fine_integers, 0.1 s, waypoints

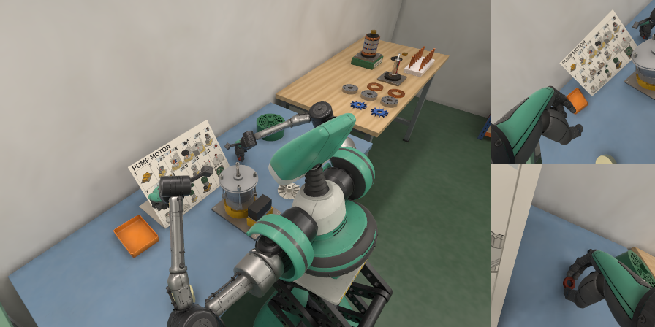R 647 -250 16, 3 -2 -100, 87 -50 4, 21, tips 15 27 124, 24 62 126, 6 64 125, -10 40 61, -21 40 55. L 382 329 331, -1 0 -100, -99 17 1, 14, tips 15 -27 124, 15 -68 126, 6 -44 74, -10 -40 66, -21 -40 59. Base. Camera -197 633 1056, 51 -55 -66, -75 -66 -3
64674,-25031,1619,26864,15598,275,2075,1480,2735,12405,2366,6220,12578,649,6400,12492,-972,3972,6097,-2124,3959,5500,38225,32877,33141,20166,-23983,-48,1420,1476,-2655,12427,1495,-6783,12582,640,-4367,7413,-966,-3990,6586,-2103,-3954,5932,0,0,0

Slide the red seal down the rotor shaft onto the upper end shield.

63956,-24198,9202,26867,15600,273,769,1577,3571,12211,2299,5785,12445,650,6011,12400,-972,4072,5797,-2134,4080,5237,38260,32823,33137,20196,-24001,-34,1367,1458,-2637,12428,1482,-6743,12574,642,-4382,7361,-971,-3982,6584,-2079,-3951,5930,4,32,3
